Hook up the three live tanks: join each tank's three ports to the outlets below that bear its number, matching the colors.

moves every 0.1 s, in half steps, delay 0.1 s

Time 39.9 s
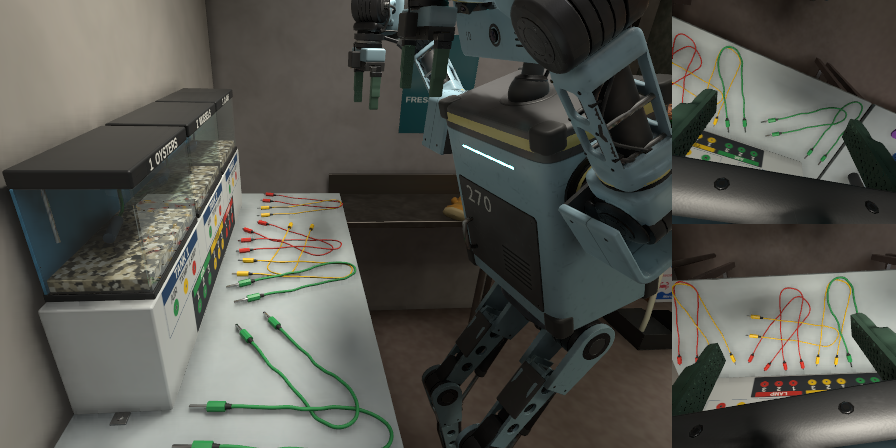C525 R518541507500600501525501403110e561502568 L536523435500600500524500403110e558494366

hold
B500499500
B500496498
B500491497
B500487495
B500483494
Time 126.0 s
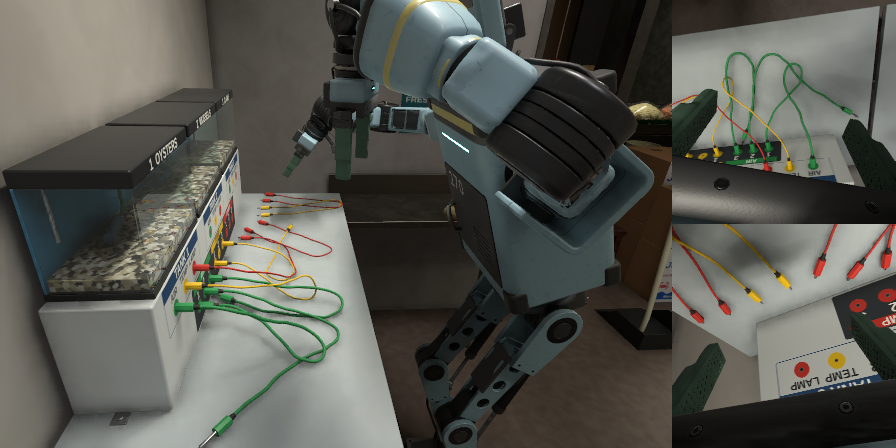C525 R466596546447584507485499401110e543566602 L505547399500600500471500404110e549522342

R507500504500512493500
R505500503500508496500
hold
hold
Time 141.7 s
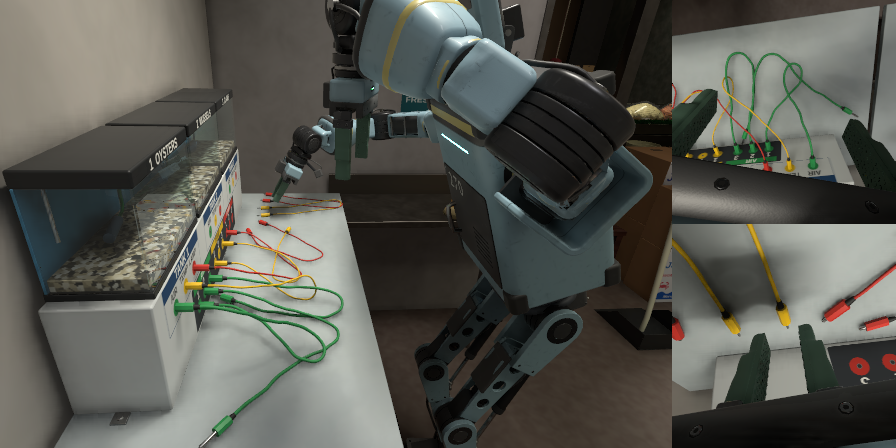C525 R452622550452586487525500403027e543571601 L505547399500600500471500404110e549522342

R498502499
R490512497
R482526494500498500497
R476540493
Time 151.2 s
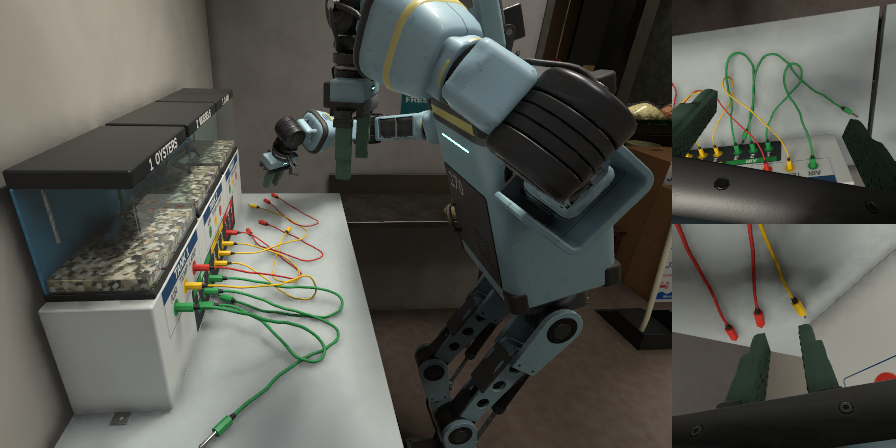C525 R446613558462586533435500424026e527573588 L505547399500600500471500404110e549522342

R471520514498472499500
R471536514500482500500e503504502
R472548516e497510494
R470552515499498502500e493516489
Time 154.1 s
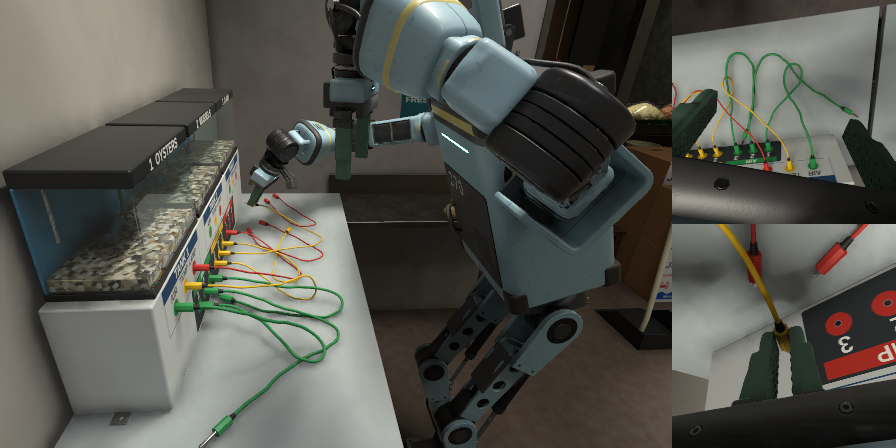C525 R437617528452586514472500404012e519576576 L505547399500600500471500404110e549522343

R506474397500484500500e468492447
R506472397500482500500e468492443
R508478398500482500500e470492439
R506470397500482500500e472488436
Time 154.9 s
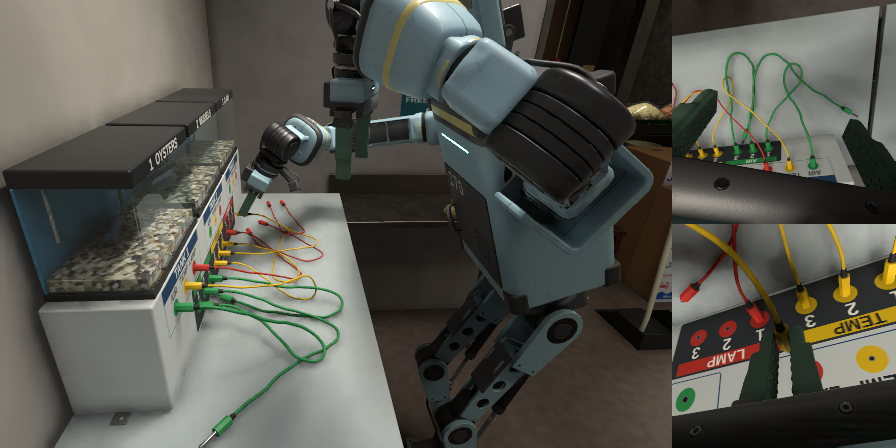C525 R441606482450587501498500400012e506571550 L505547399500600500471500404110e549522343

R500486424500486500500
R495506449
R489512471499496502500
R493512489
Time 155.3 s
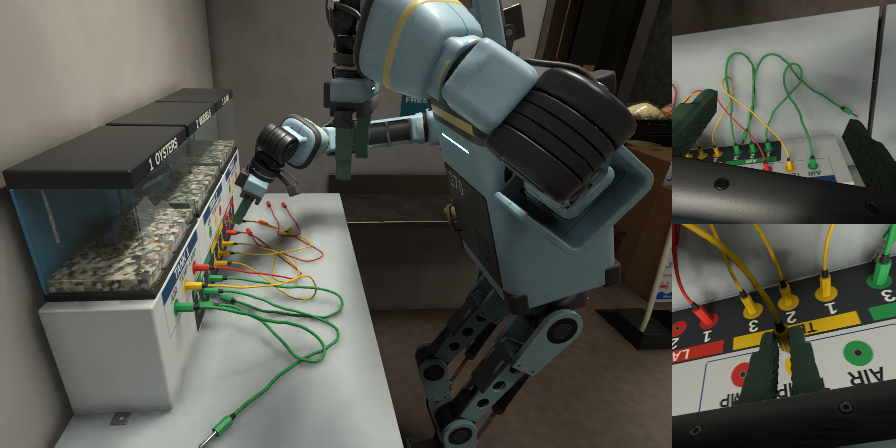C525 R440604468450587497506500400012e504569537 L505547399500600500471500404110e549522343

hold
R500500500
hold
R500500500
R493492500
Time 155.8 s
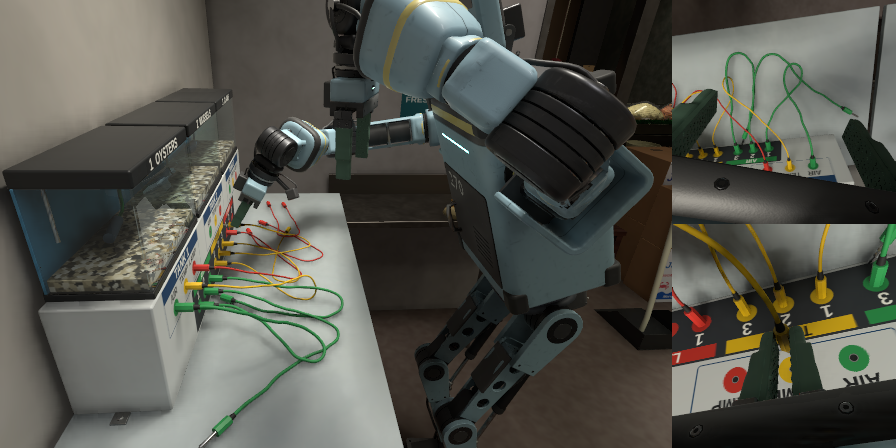C525 R439605467450586497507500400012e504570536 L505547399500600500471500404110e549522343

R484486500
R480488498
R482494499
R484496500
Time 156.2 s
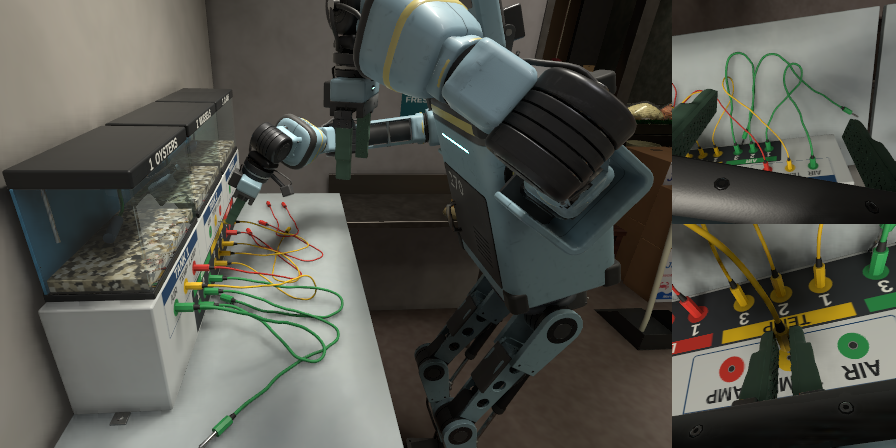C525 R436603467450587497507500400012e503569534 L505547399500600500471500404110e549522342

R484498500
R482500499
R480502498
R478502499
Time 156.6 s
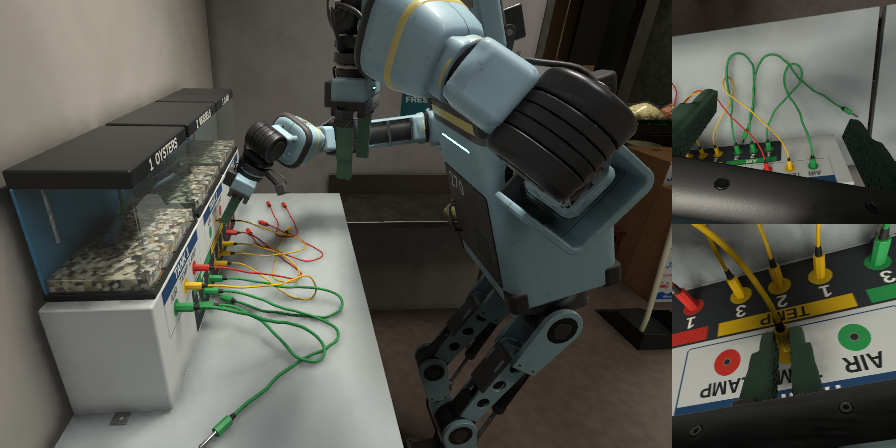C525 R433603467450587497506500400012e503568531 L505547399500600500471500404110e549522343

R475502499
R469504498
R464504498
R469502498
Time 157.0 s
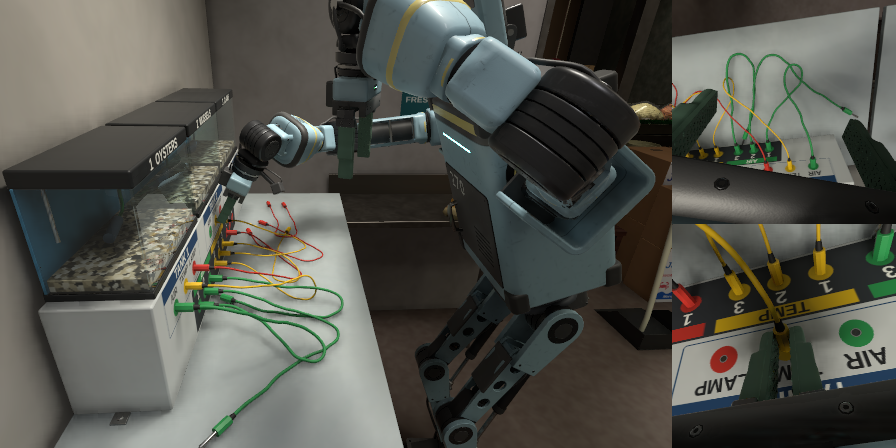C525 R432603467453588498507501400012e503567529 L506547399499600500471500404110e549522343

R471502497
R485502498
R497502498
R498502499
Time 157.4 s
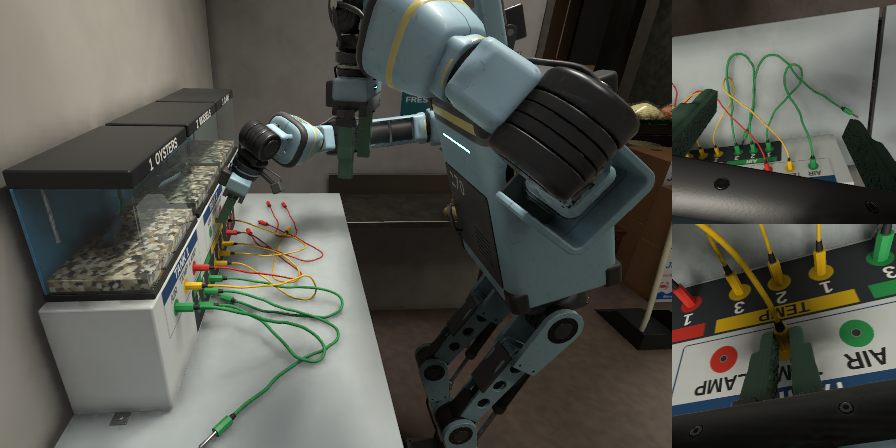C525 R432603467452588497506501400012e503567529 L505547399500600500471500404110e549522343

hold
hold
hold
R499502497499500502515
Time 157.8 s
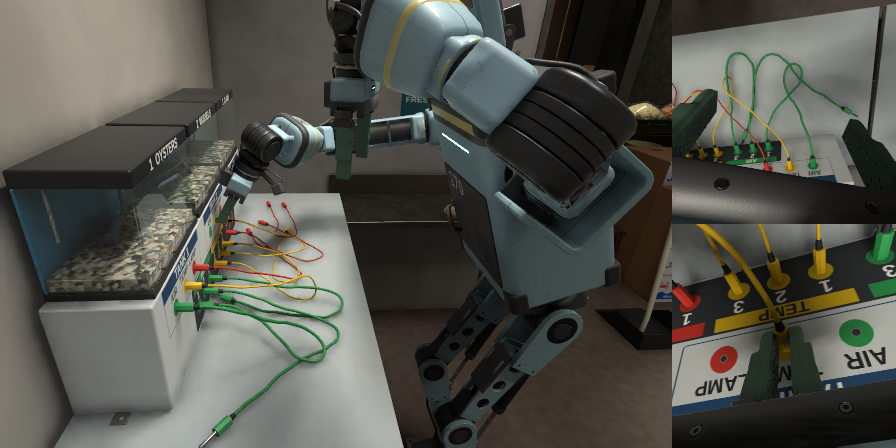C525 R432603467451587497506500400012e503568531 L505547399500600500471500404110e549522342

R501498498
R509486501
R518472508e498484520
R527466534502508501500
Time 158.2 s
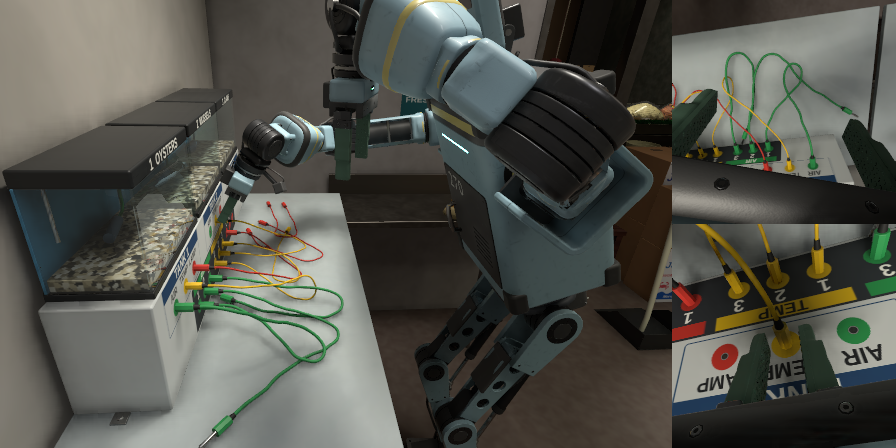C525 R433601467450587497506500400027e503568532 L505547399500600500471500404110e549522342

R529474565500518500500
R521496591500524500500
R512516606500528500500
R509526612501530498500e517514574
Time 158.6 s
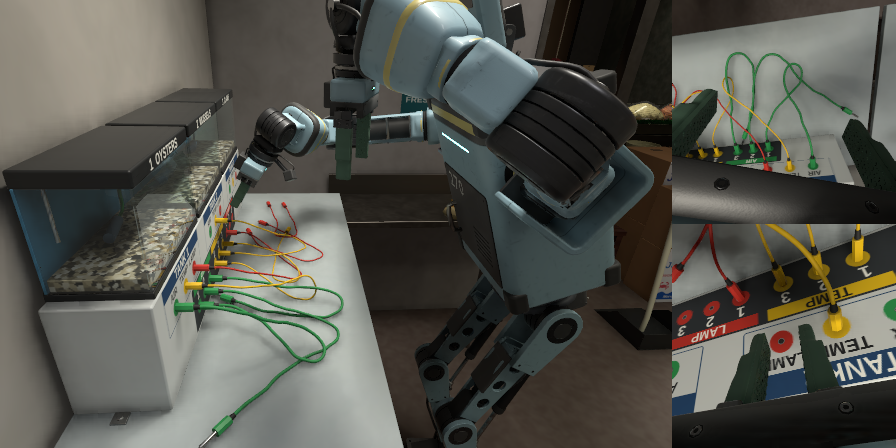C525 R438597482449586504493500400027e504567543 L505547399500600500471500404110e549522342

R509526612501530498500e521512572
R509524609500530500500e523514569
R509526609500530500500e527514566
R510526610501530498500e529512563
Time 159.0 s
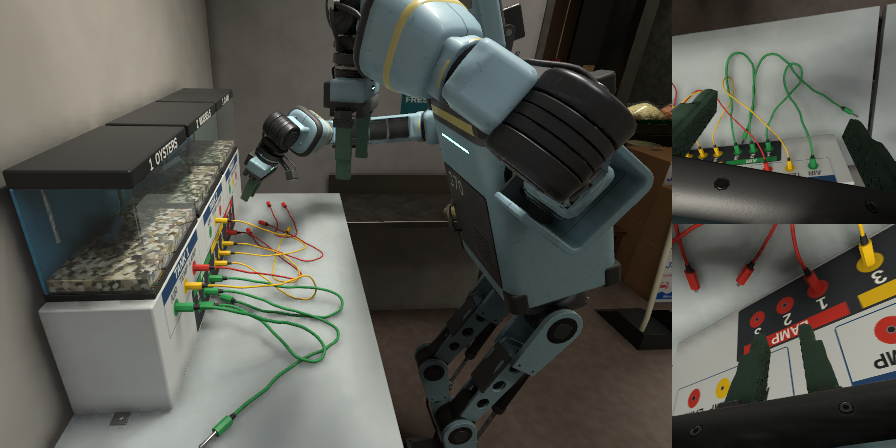C525 R440603506452586515470500405027e509570559 L505547399500600500471500404110e549522342

R510524610501530498500e531508559
R510528610500530500500e533510556
R509526609502530501500e535508552
R510526610502530501500e534506550
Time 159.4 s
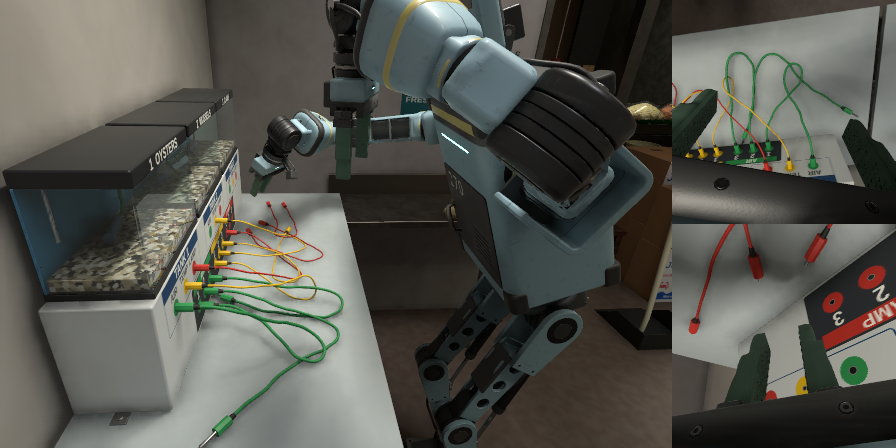C525 R442609530457587525450500414027e515572573 L505547399500600500471500404110e549522342

R511524608500530500500e535504548
R511524608501530498500e533504542
R510524607501528498500e532502537
R508530602500526500500e531504534
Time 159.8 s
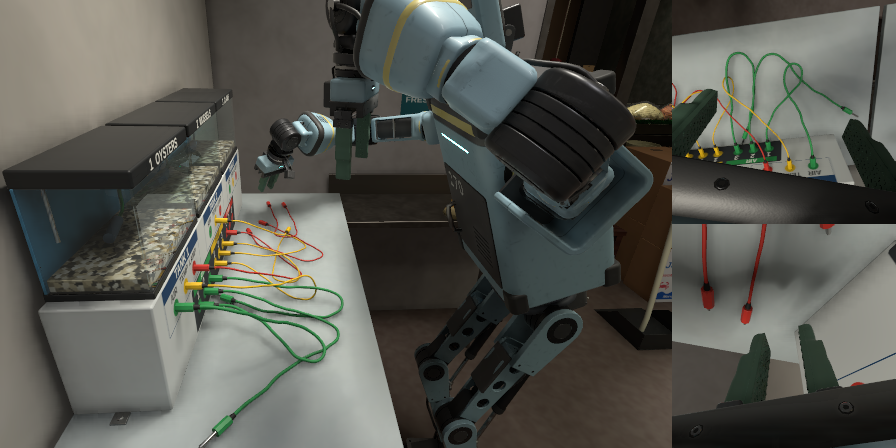C525 R444614554464587535431500427027e523573583 L505547399500600500471500404110e549522342

R505530591500524500500e524504526
R500532564500516500500e515506513
R495528536502508501500
R496516514
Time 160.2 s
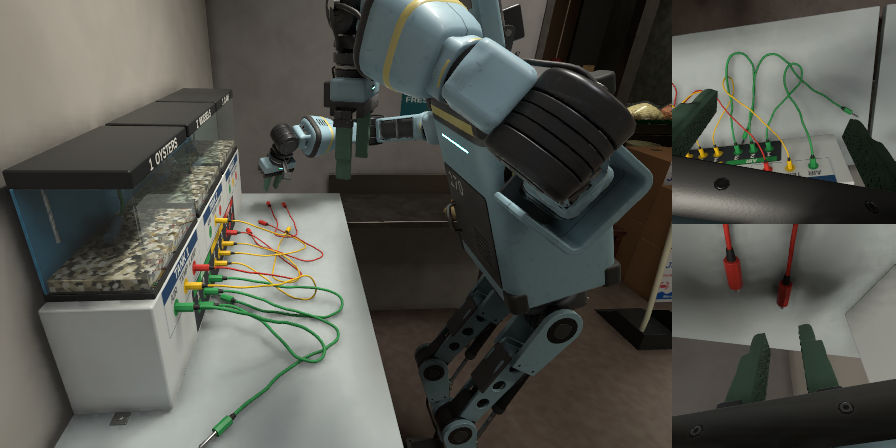C525 R445621571469587539421500438027e528574589 L505547399500600500471500404110e549522342

hold
hold
R500504496500504500500
R500508493500510500500
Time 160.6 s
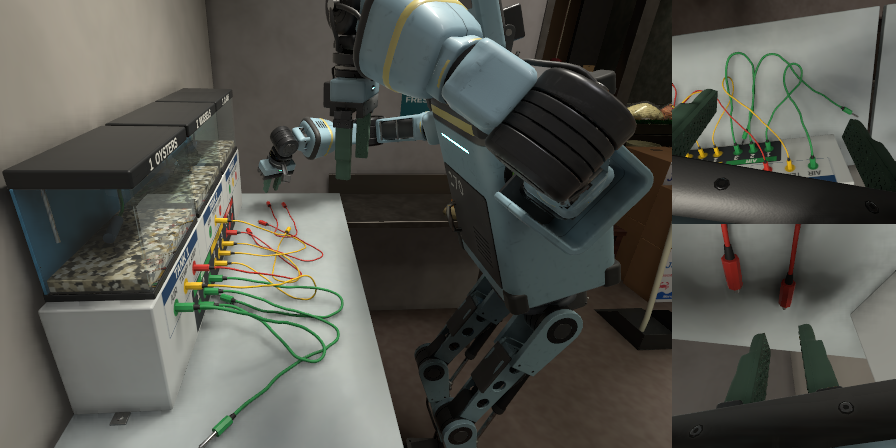C525 R445622572470586540421500439027e529575589 L505547399500600500471500404110e549522342

R499512490500518500500
R499514486500526500500
R499516481500530500500
R500520484500530500500
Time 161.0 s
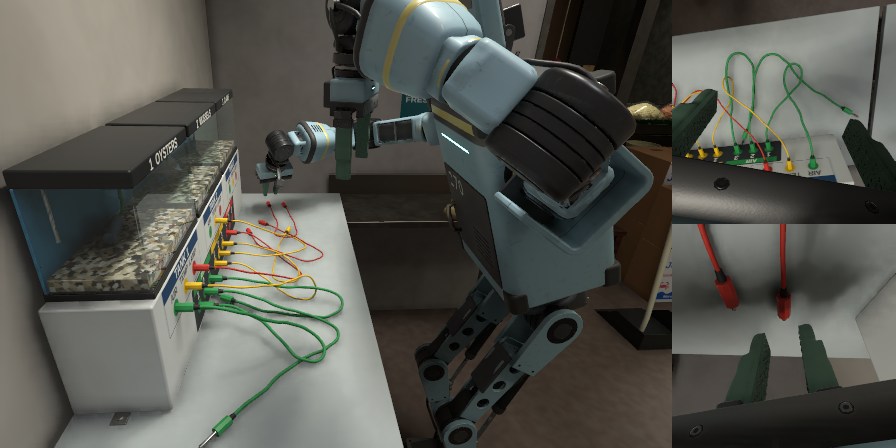C525 R444625570476587544412500452027e526577585 L505547399500600500471500404110e549522343

R498528496500522500500
R494536506500514500500
R495536513500508500500
R494530515500502500496
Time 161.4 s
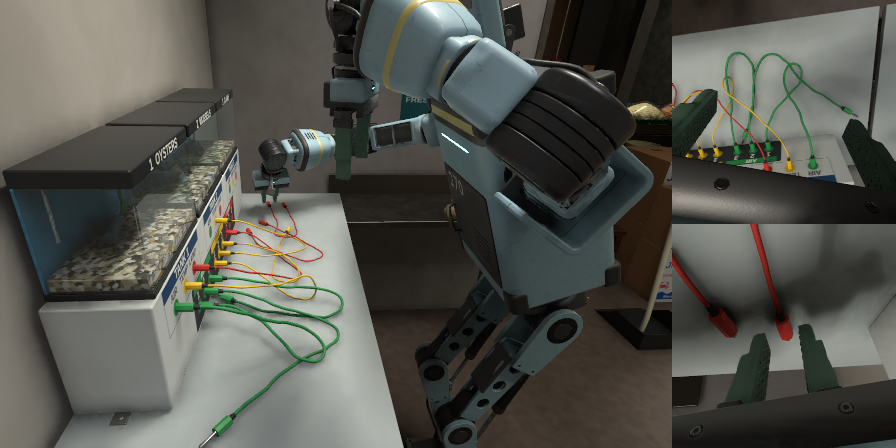C525 R443632569483587547406500466027e522580579 L505547399500600500471500404110e549522343

R496518511
R497510505
R499504502
hold
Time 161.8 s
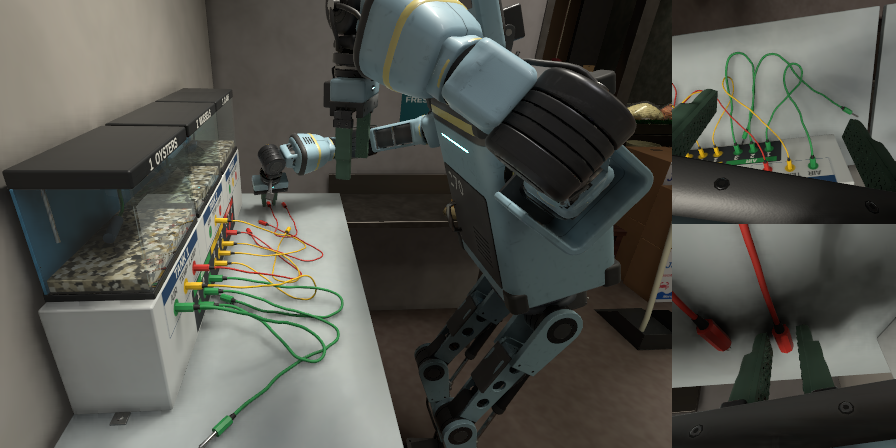C525 R443635571483587547406500466023e522582578 L505547399500600500471500404110e549522343

R500500500500500500478
hold
hold
hold
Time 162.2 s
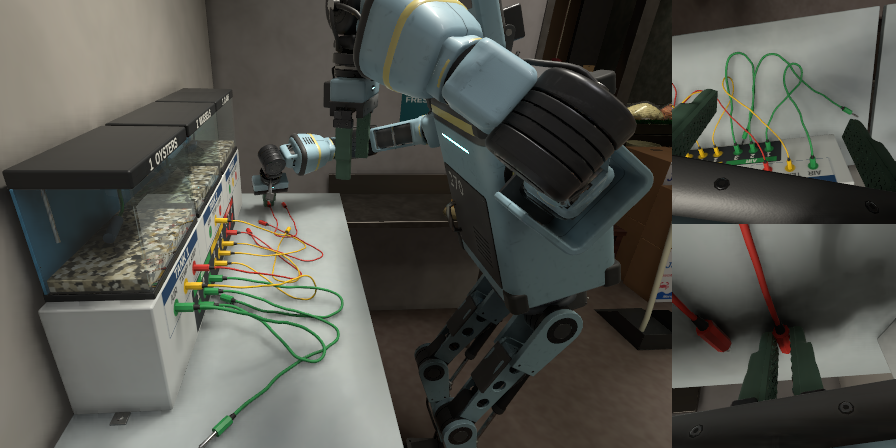C525 R443635571483587547406500466012e522582578 L505547399500600500471500404110e549522343

R501496498
R505484491
R505468484500498500500
R501452475500486500500e500476512
R498446471500474500500
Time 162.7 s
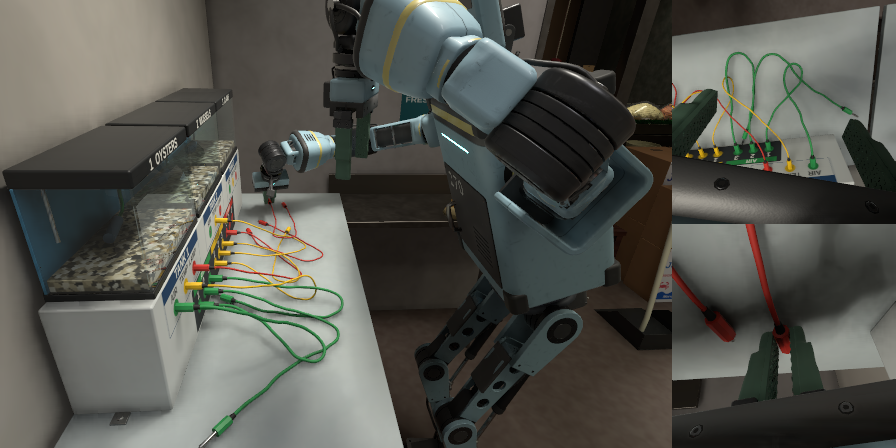C525 R443631569482587546407500464012e522581578 L505547399500600500471500404110e549522343

R495456476500468500500
R491470483500464500500
R487472486498462499500
R486472488498462499500
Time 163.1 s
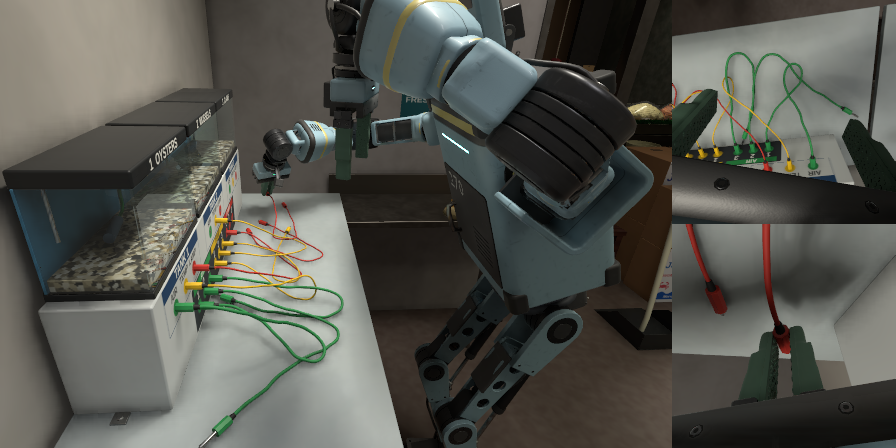C525 R442622564471587541419500441012e523576582 L505547399500600500471500404110e549522342

R487474486500462500500
R489476487500460500500
R490474485497460501500
R490474485497462501500
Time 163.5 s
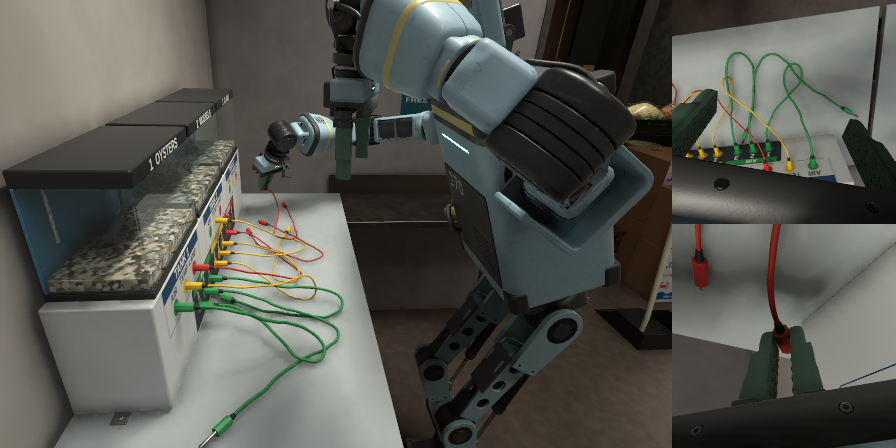C525 R439615560459587529443500418012e527573587 L505547399500600500471500404110e549522342

R488474484500462500500e508482514
R488474484500462500500
R490474485498462499500
R490474485498462499500
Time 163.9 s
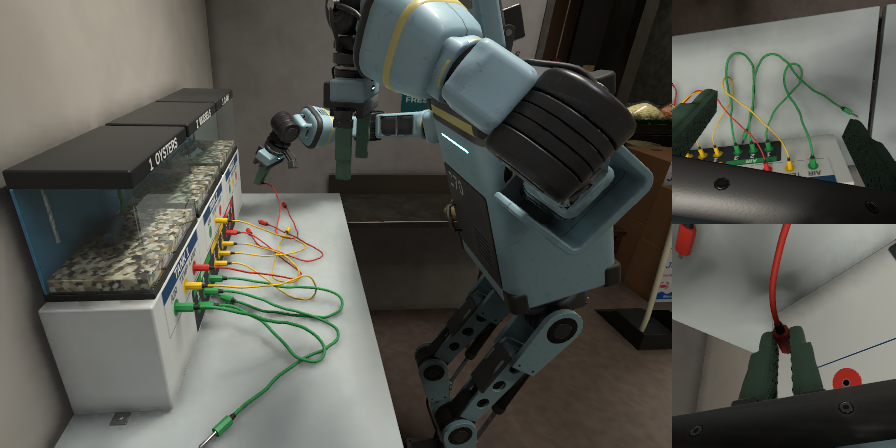C525 R437610557453587518465500406012e528571589 L505547399500600500471500404110e549522342

R492472486500462500500
R493474484500462500500
R493480484497466501500
R489488487497470501500
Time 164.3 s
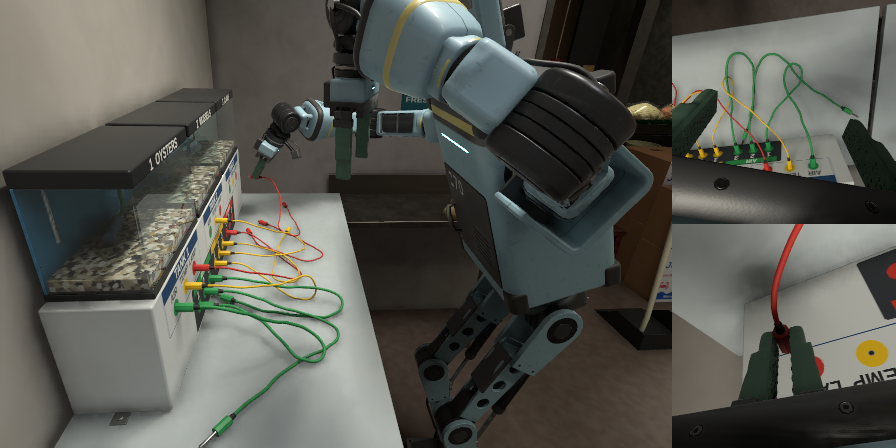C525 R435604554450587502496500400012e529568591 L505547399500600500471500404110e549522342

R486502492500480500500
R485514494500488500500
R490514497500494500500
hold
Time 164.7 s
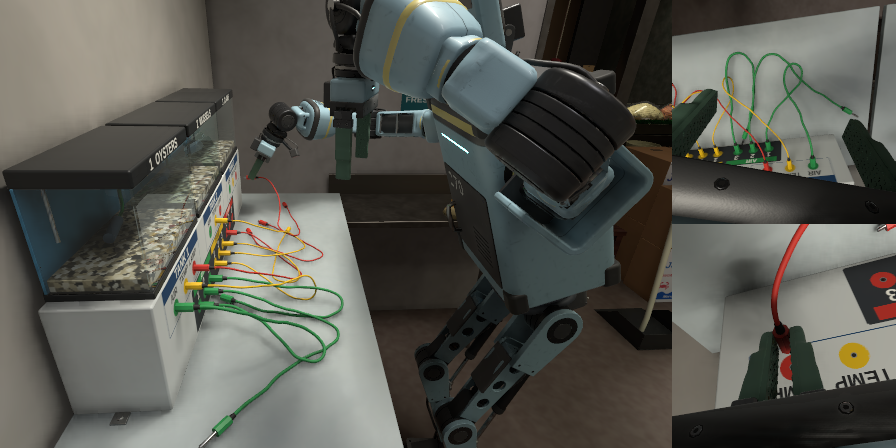C525 R433605552450587496507500400012e528569590 L505547399500600500471500404110e549522343

hold
hold
R491494499
R480490498
R478490499
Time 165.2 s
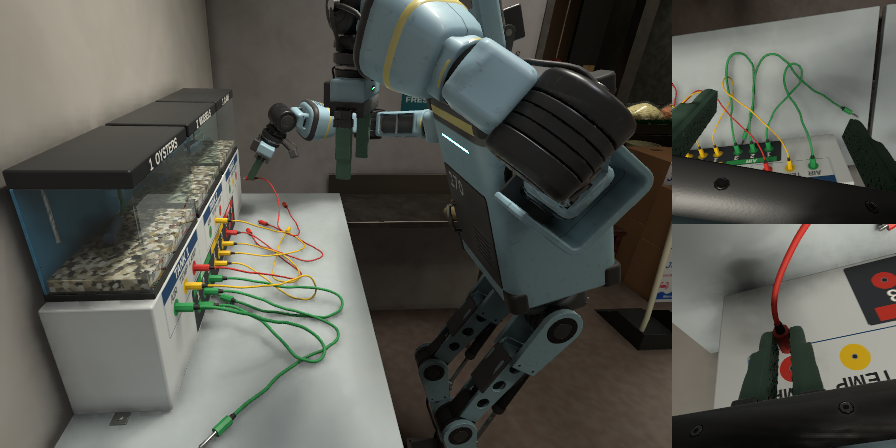C525 R432605552450587496507500400012e528569589 L505547399500600500471500404110e549522343

R479492497502500501500
R480496498
R482500499
R481500501499500502500
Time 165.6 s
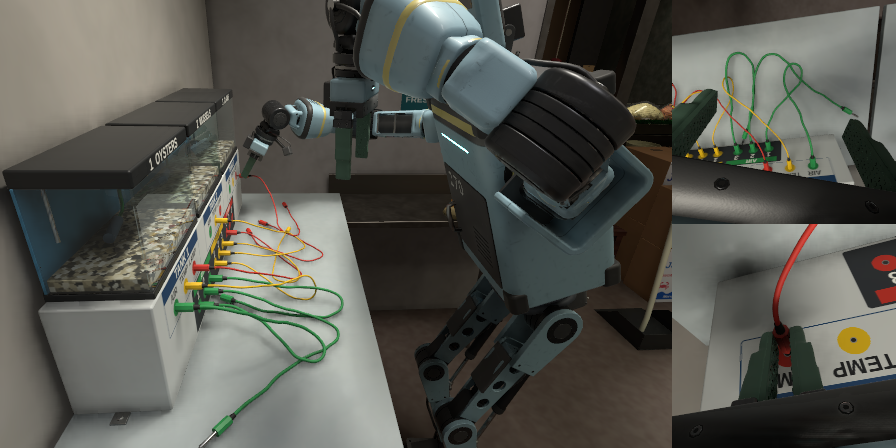C525 R427603552450587497507500400012e524568586 L505547399500600500471500404110e549522343

R479500497e486492488
R471500497
R469500498
R473502498
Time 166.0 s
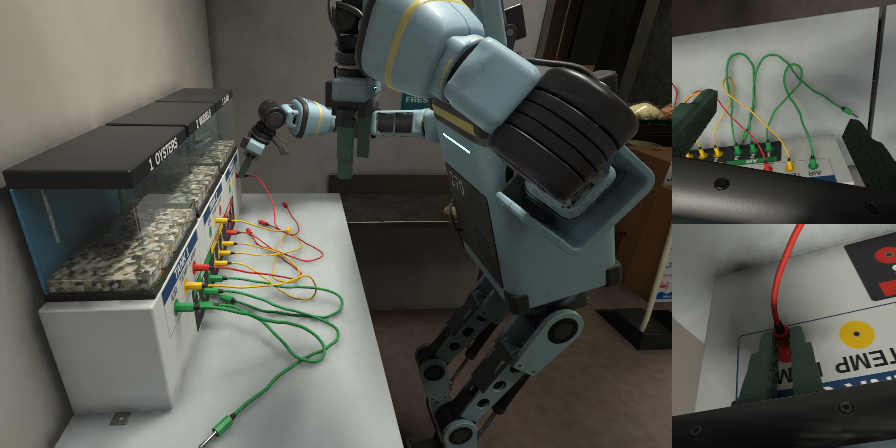C525 R425603552451587497507500400013e522567583 L505547399500600500471500404110e549522343

R476502498
R489502498
R500500500
R503500499
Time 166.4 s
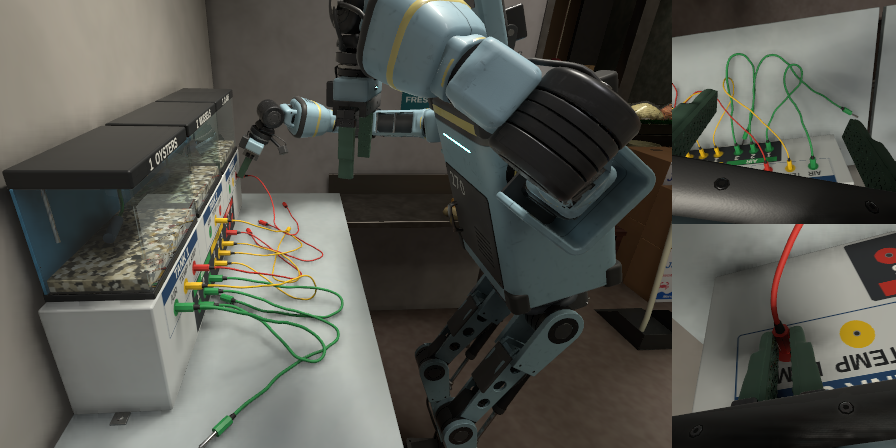C525 R425603552451587497507500400012e522567583 L505547399500600500471500404110e549522343

hold
hold
hold
R501500498500500500515
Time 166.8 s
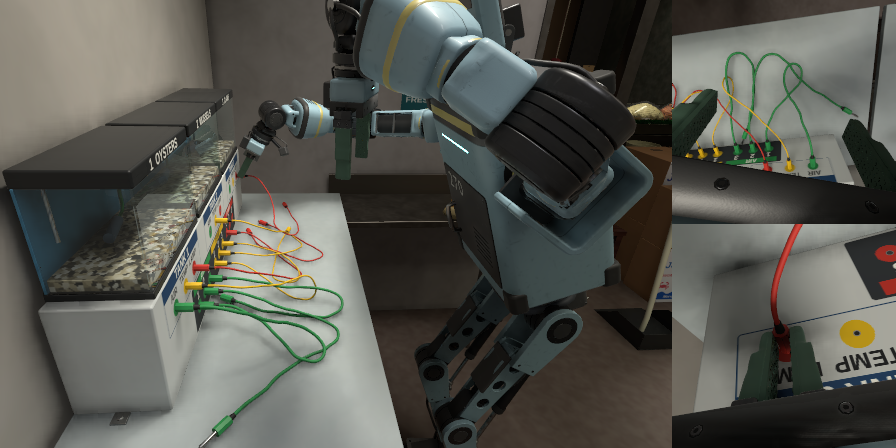C525 R425603552449586497507500400012e523568585 L505547399500600500471500404110e549522342

R501500498
hold
R498500499
R500498500
R509486501
